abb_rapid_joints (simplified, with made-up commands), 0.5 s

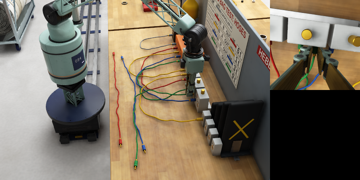R joints 7 56 62 -1 62 -42, 1020 -117 862, -1 -1 -100, 58 -82 0, 13. Torso joints 34. Base. Camera 1420 -1260 1895, -42 64 -65, 86 51 -4
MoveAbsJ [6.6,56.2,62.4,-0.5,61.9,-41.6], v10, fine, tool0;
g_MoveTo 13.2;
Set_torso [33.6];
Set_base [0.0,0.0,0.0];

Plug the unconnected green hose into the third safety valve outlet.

MoveAbsJ [6.1,57.0,60.7,-0.3,62.5,-41.4], v20, fine, tool0;
g_MoveTo 0.0;
Set_base [-0.1,0.1,0.0];
